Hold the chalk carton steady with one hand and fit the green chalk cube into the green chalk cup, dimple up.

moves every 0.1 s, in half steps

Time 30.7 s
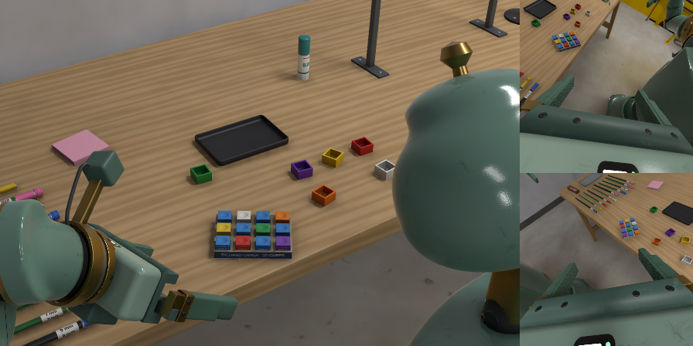C536 R566641453419559498498502600110e649665430 L481636387555564553574493433110e429652310

hold
R491500504 L502500513500502500500
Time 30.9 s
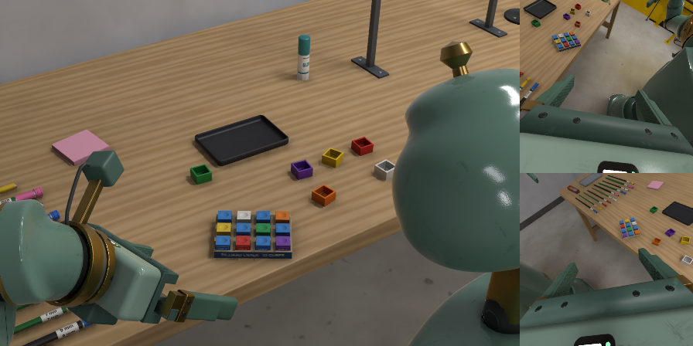C536 R566641453419559498498502600110e649665430 L481636387555564553573493433110e429652310

R477502513 L504504531503506499500
R456502524 L506508557504512497500
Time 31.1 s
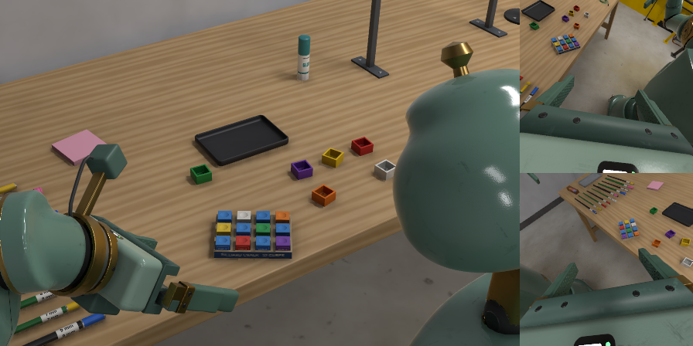C536 R562641455419559498498502600110e649664432 L481636392557563552571493430110e429652313

R434504535 L509512582505516498500
R421506542 L511514599506518497500
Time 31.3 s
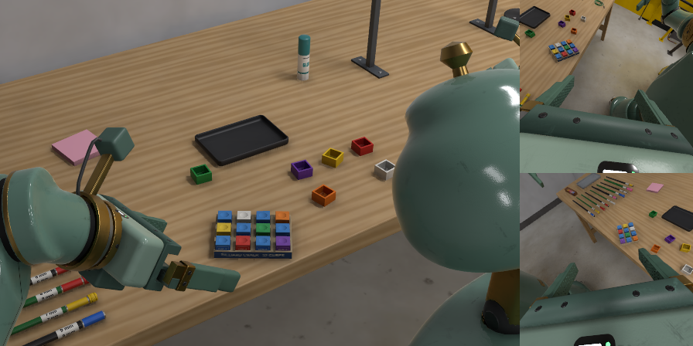C536 R554642460420560497498502600110e648659436 L482638401561562549566494425110e430652320

R418506545501502503500 L513516604506520497500
R416504544 L511516603508520498500
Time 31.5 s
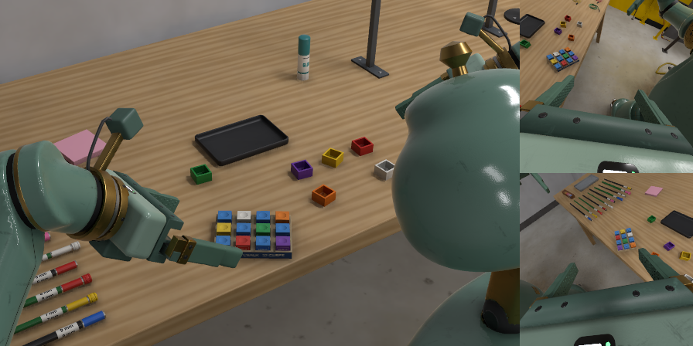C536 R545643465420560498499502600110e646652441 L484640413566560545560494420110e433652330

R415504545 L511514603508520498500
R415506545 L512516606508520498500
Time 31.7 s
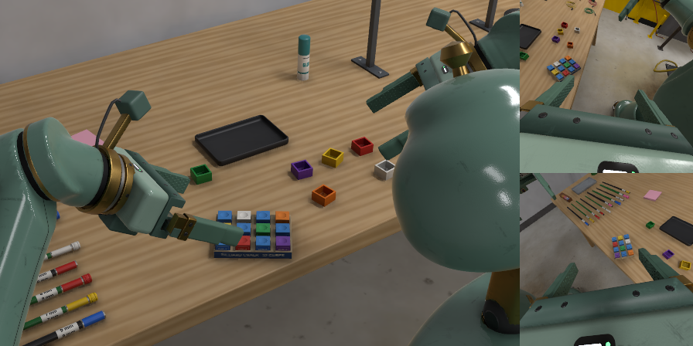C536 R536643470420560498499502600110e644641446 L485642424570559541553496415110e436650339

R418508547 L512516606508518498500
R424506546501504503500e447392528 L511514599508518498500
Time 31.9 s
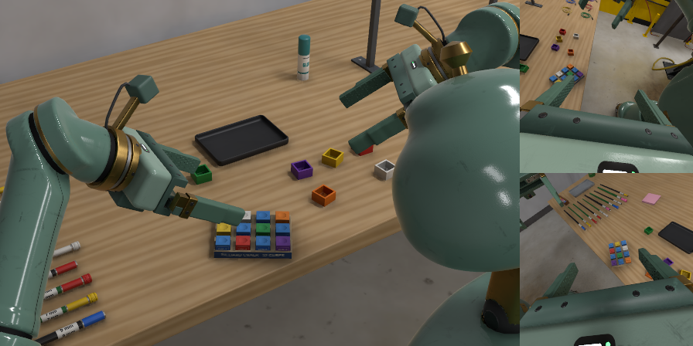C536 R527644475420560499500501600110e640626449 L486644435574557537546497411110e441647348

R433504541 L510512589506516497500
R447504531 L507510572506512497500
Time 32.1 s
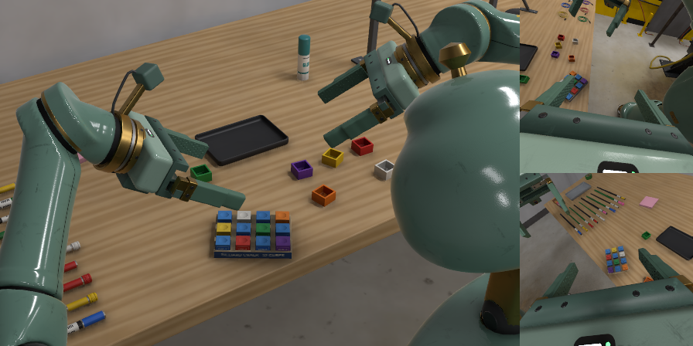C536 R519645479420559500500501600110e633617452 L487645445577555533540498409110e448643357

R465500520 L506506548505506498500
R480498508 L505502525
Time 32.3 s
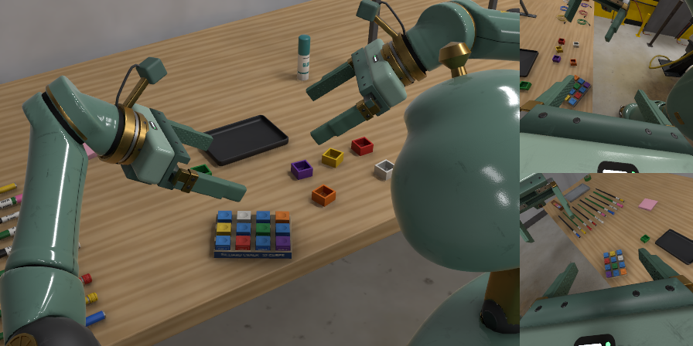C536 R516645481419559500500501600110e629613454 L488646449578554532538499408110e452640362

L502498508502500501500
R500498500502502501500
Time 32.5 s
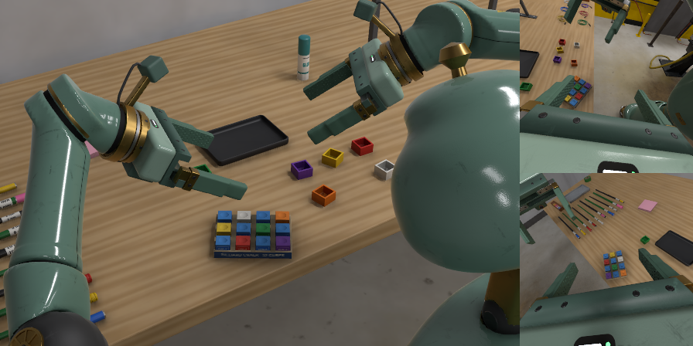C536 R516645481419559500501501600110e628613454 L488646449578554532538500408110e453639363

hold
hold
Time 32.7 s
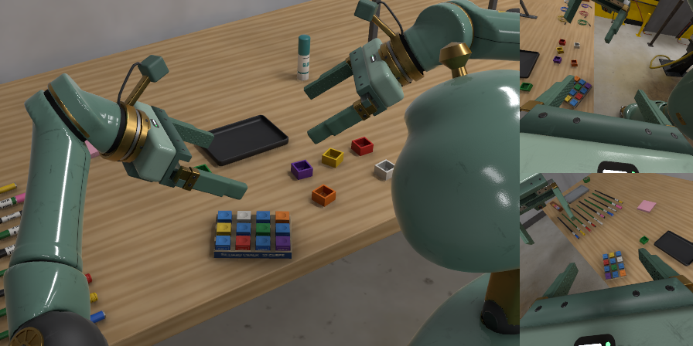C536 R516645481419559501501500600110e628613454 L488646449577554532538500408110e453639363

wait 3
R501498498
hold
hold
R501500498
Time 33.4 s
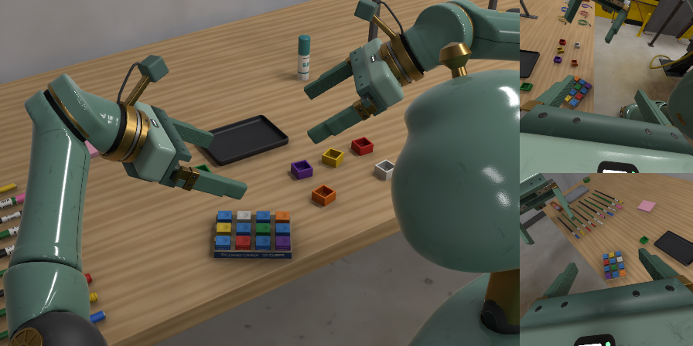C536 R516645481419559501501500600110e628613454 L488646449577554532538500408110e453639363

R501506498 L500506500
R498518499e496512503 L498518499e492518502
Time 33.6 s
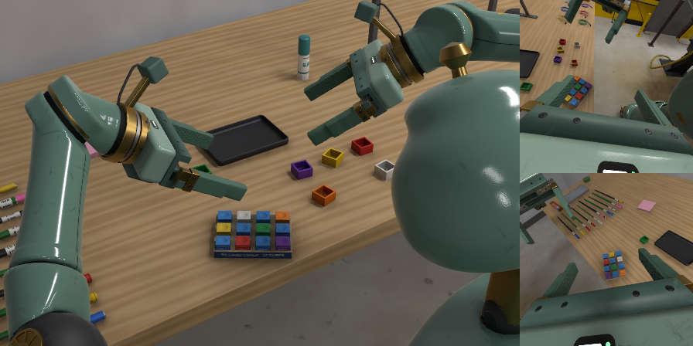C536 R516646481419559501501500600110e629613454 L488647450577554532538500408110e453640363

R497532501498500499500e495526504 L499532502498500499500e483532502
R497542501e497538505 L496544503e474544502
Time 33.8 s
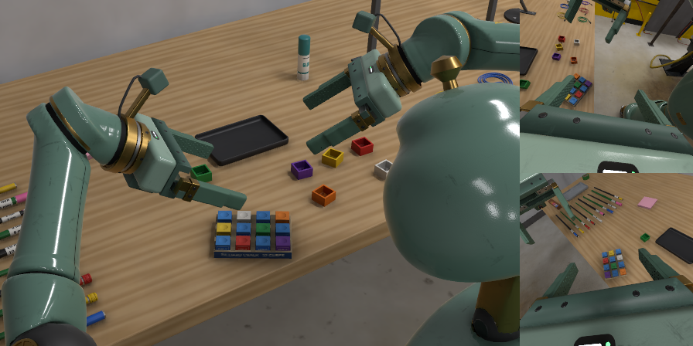C536 R515651481419559501501501600110e628616454 L487651450578555532539499408110e452643363

R497550501e499544506 L499548502e472552501
R499552497500498500500e499548506 L501552498e473556499
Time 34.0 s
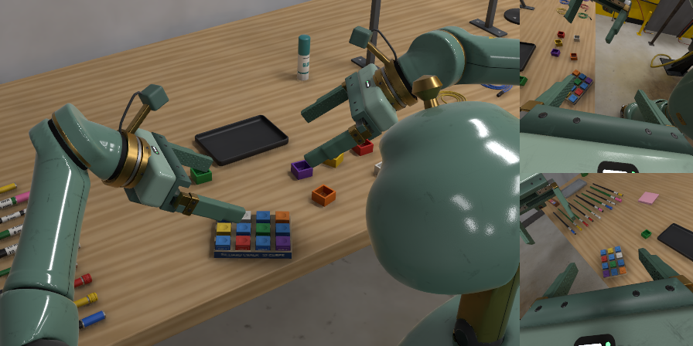C536 R515657481419559500501501600110e628620455 L487657450578555532539499408110e449649363

R501548498e501548507 L501548498e475552500
R500544500e501548507 L501542498e477548501
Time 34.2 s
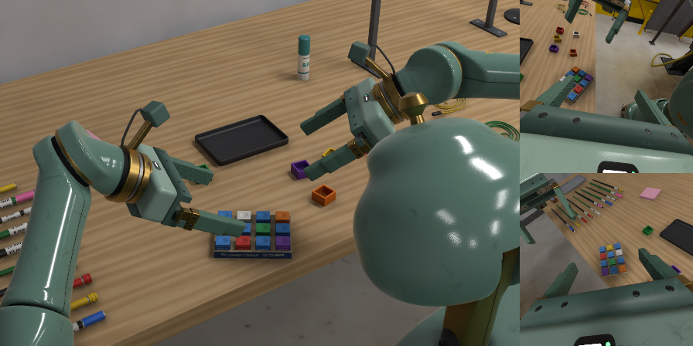C536 R515662482419559500501501600110e628626456 L487663450578554532539499408110e446655363

R498538499e501548507 L501536498e478546502
R499534497e502548505 L501534498e479544505
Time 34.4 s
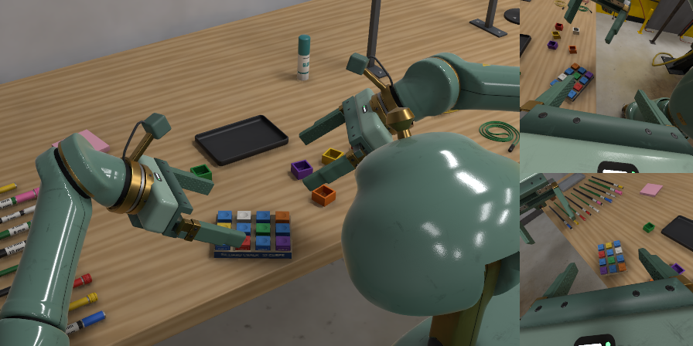C536 R515666482419559500501501600110e628631457 L487667450578554532539499408110e443660364

R501536498e502550505 L498538499e479544505
R501536498e502550505 L498538499e479546505
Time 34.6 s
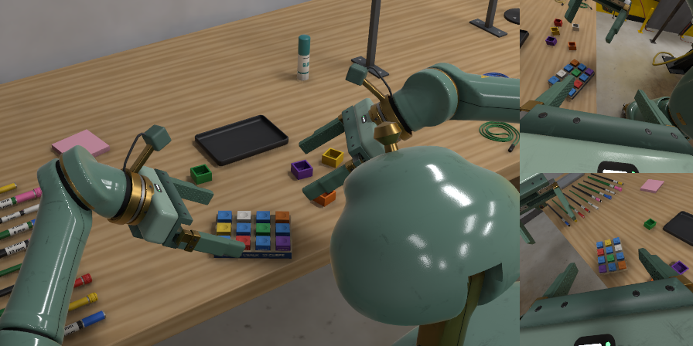C536 R515671482419559500501501600110e628637457 L487671450578554532539499408110e441665364

R499538497e501552507 L501536498e479546505
R501536498e501556507 L502534496e479544505
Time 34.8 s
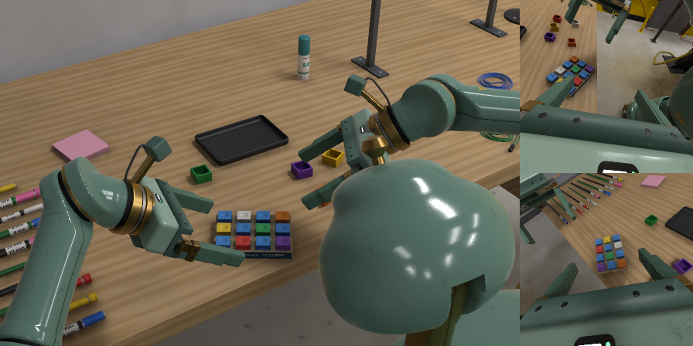C536 R515675482419559500501501600110e628642458 L487675450578554532538499408110e439670364

R501536498e501558507 L501538498e479544505
R499536497e500560509 L501538498e479544505
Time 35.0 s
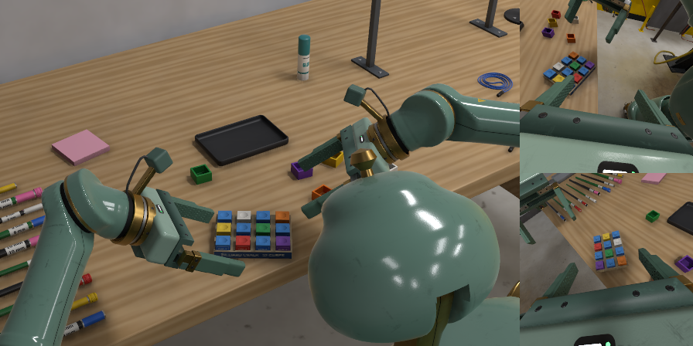C536 R515679482419559500501501600110e629649459 L487680450578554532539499408110e437675365

R499538497e500562509 L501536498e481544506
R501534498e500564509 L501532498e481542506
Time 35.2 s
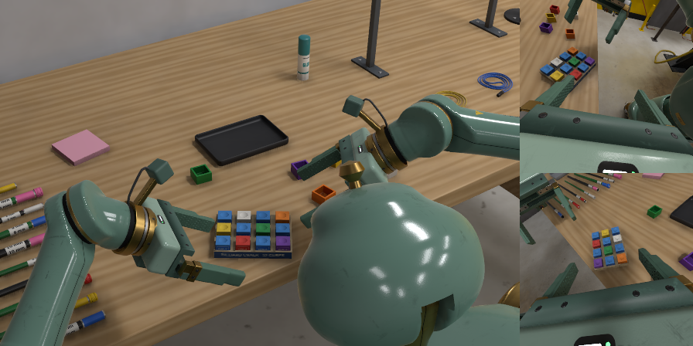C536 R515683482419559500501501600110e629656460 L487684450578554532539499408110e434680365

R501534498e500570509 L501534498e481540506
R499534497e497578510 L504534497e481540506
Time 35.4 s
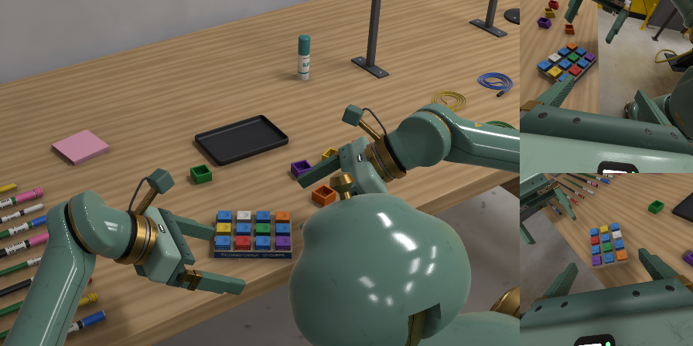C536 R515687481419559500501501600110e629663461 L487688450578554532539499408110e432684366

R501532498502500501500e495588513 L504532497e481540506
R502526496e490596515 L502526496e480536508
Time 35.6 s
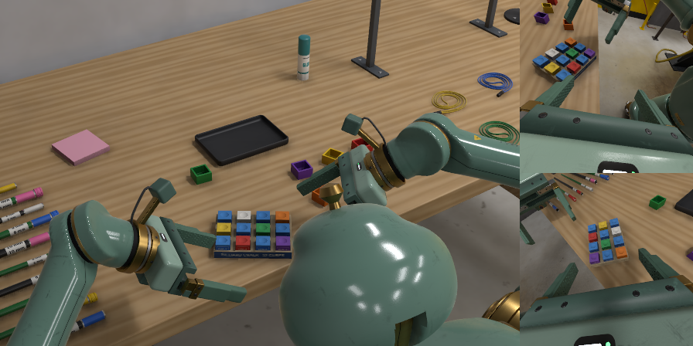C536 R516691481419559501501500600110e628673462 L488691450578554532539499408110e430688366

R502516496e485588515 L502518496e481528506
R502506496 L502506496502502501500
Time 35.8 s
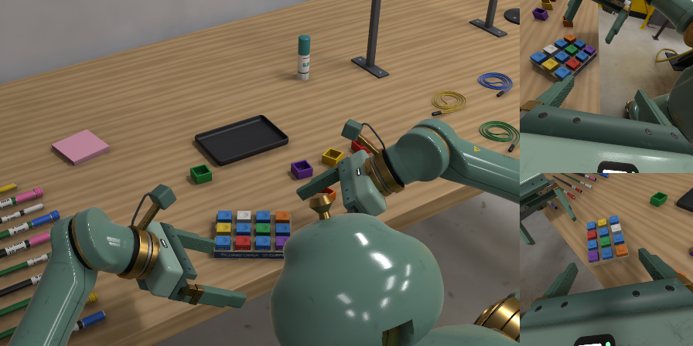C536 R515692481419559501501501600110e627683464 L487693450578554532539499408110e428692367

R503498495502498501500
hold
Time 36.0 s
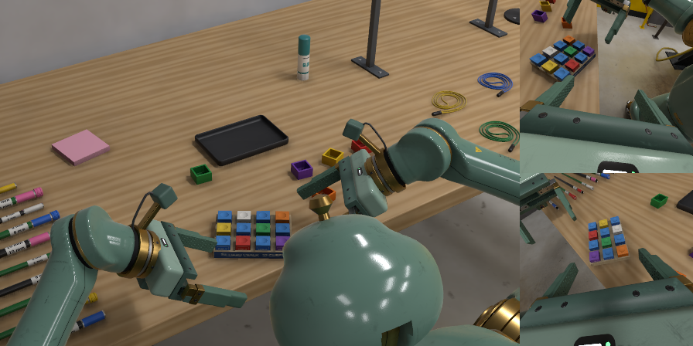C536 R516692481419558501501500600110e626685464 L488692449578554532538500407110e428692367

R500502500
L500502500
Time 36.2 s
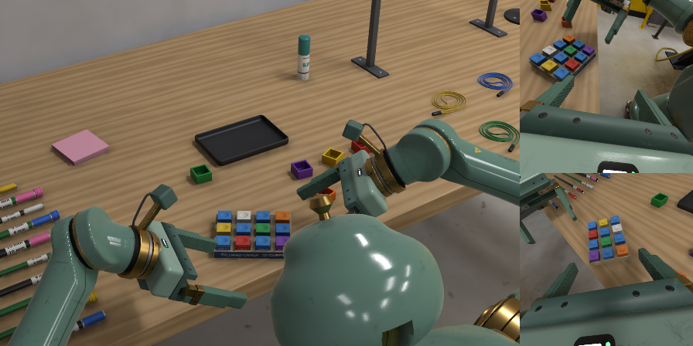C536 R516692481419559500501500600110e626685464 L488693449578554532538500407110e428692367

R501500498
R491510500500502500500
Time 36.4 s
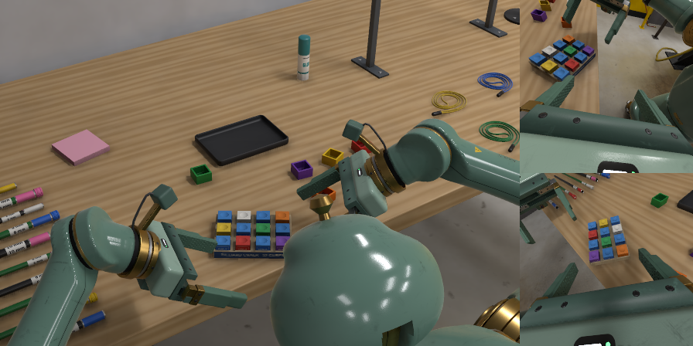C536 R515692481419558501501500600110e626685464 L488692449578554532538500407110e428692367

R480522503499502497494e503418495
R473528504500502496500e491392495
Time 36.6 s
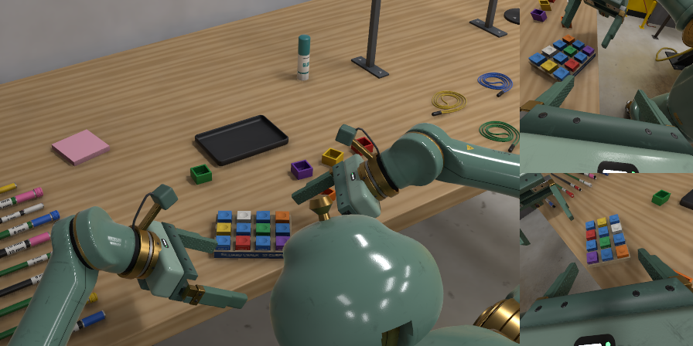C536 R513695481420560501502500600104e627676463 L488693449578554532538500407110e428692367

R467532503499502497500
R468528501498502499500
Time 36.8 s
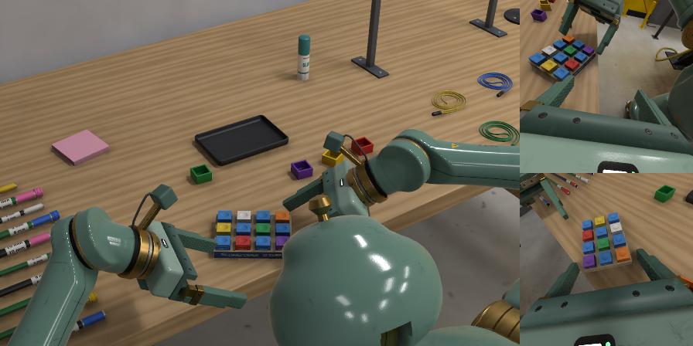C536 R509699482421561502502500600104e624666463 L488692449578554532538500407110e428692367

R475520500
R487510500
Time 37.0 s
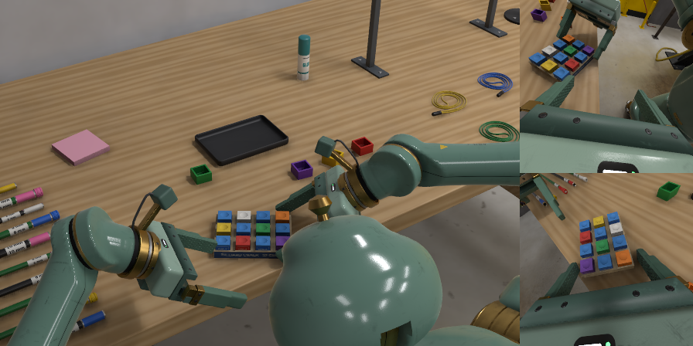C536 R506700482421561502502501600104e621662465 L488693449578554532538500407110e428692367

hold
hold
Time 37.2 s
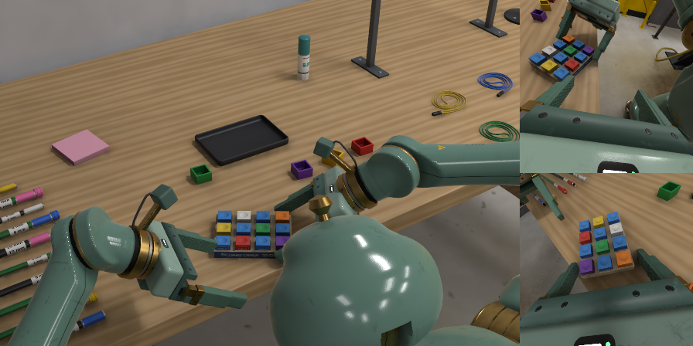C536 R506701482420561502502500600104e621661465 L488693449578554532538500407110e428692367

R498500499500500500482
hold
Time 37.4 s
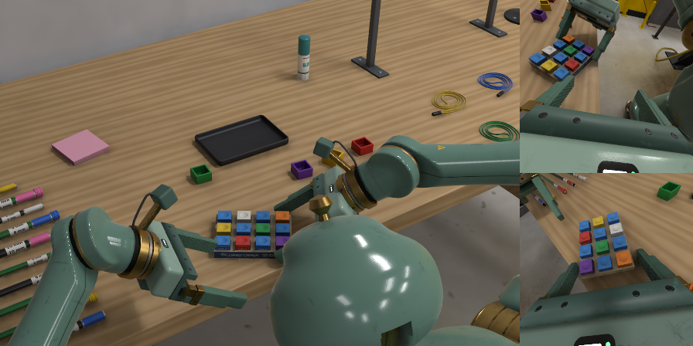C536 R506701482421561502503500600104e620661465 L488693449578554532538500407110e428692367

hold
R501500498
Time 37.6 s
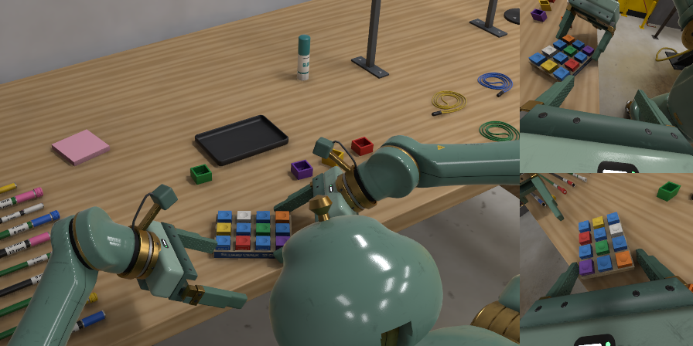C536 R506701482421561502503500600090e620661465 L488693449578554532538500407110e428692367

hold
hold
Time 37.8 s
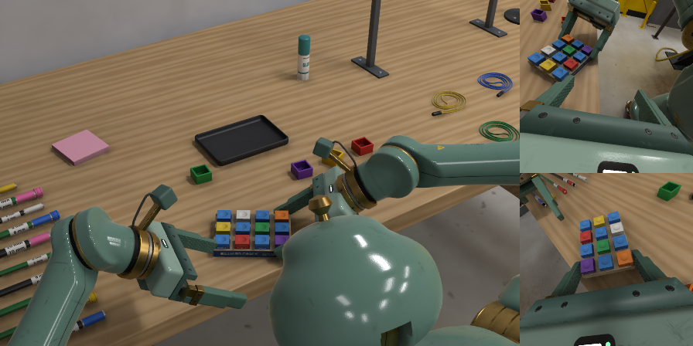C536 R506701482421561502503500600088e620661465 L488693449578554532538500407110e428692367

L500498500
R501498498500496500497 L498498508
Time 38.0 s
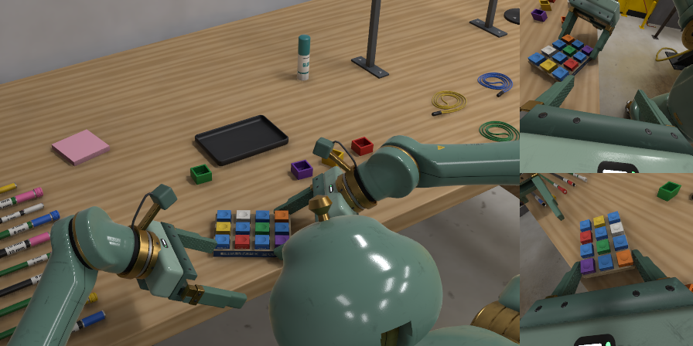C536 R506701482421561502502500600088e620661465 L488692450578554532538500407110e428692367

R501498498500492500500 L492500519
R500500500500484500500 L484500535500502500500
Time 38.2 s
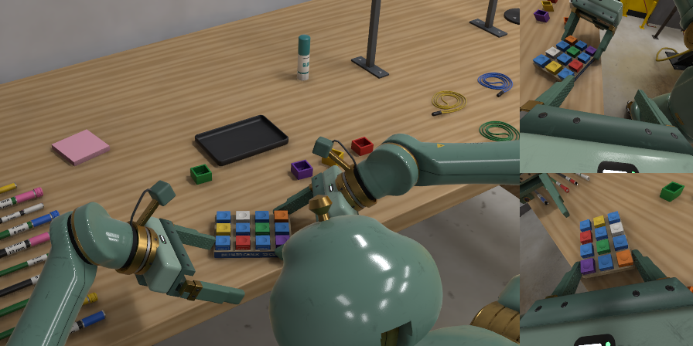C536 R506701482421561498498500600088e620662465 L486693452578554531537500407110e429691369

R500500500502478501500 L477500547500504500500
R502500501502476501500 L474502554500504500500
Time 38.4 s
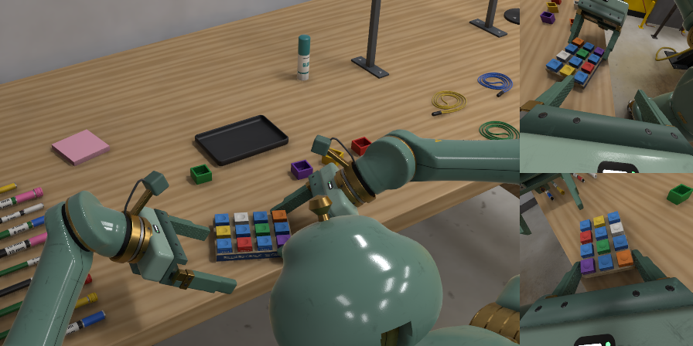C536 R506701482421561491489500599088e619663466 L484693458579554530536500407110e432689372

R502500501500474500500 L472502557500504500500
R500500500500476500500 L475502555500504500500
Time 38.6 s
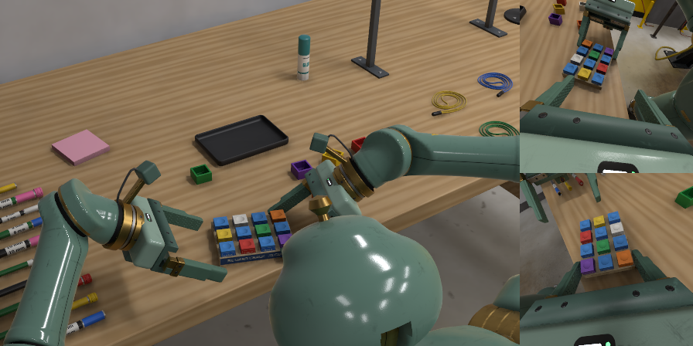C536 R506701482422561483479500598088e618664467 L480693464579554528534499406110e436685377

R500500500500480500500 L479502548502504501500
R498500499500484500500 L484502535
